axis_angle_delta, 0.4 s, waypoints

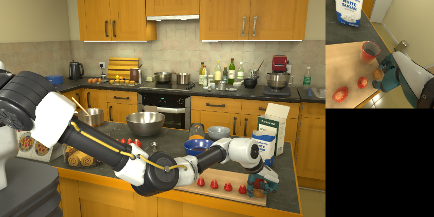R 520 -638 27, 13 11 -98, 65 -76 0, 27, tips 15 17 124, 15 76 125, 6 43 74, -10 40 66, -21 39 60. Base. Camera -409 -657 557, 90 36 -25, 37 -93 -1

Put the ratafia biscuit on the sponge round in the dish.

position: 0.0 0.0 0.0; rotation: -0.79 -0.44 -0.43 0.1; gripper: 1.9; thumb: 0.0 0.5 0.0; index: 0.0 -0.5 0.0; middle: 0.0 0.0 0.0; ring: 0.0 0.0 0.0; little: 0.0 0.0 0.0
base: 0.0 0.0 0.0
